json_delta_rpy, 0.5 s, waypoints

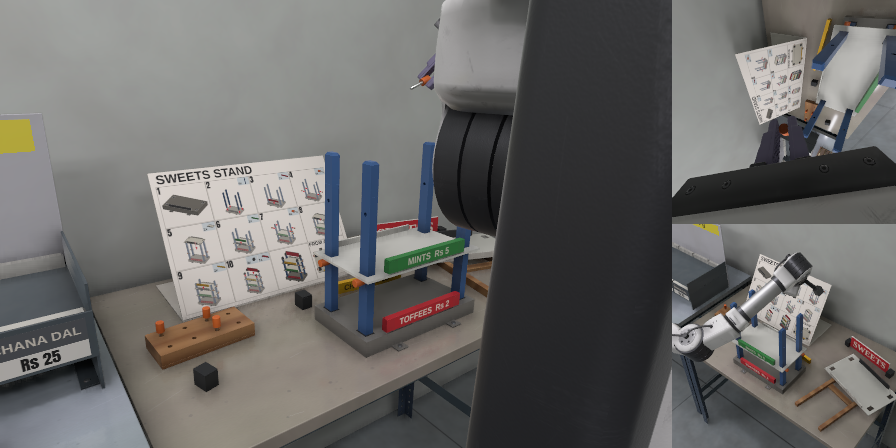R 714 -394 452, 49 43 -76, -78 -16 -60, 13. Base. Camera 69 283 457, 77 -56 -31, -58 -81 1

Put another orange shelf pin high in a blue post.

{"arm": {"position": {"x": -79.4, "y": -92.0, "z": -167.5}, "rotation": {"roll": 20.1, "pitch": -21.7, "yaw": 6.8}, "grip": 0.00}, "base": {"forward": 0.0, "left": -0.1, "turn_left": 0.0}}
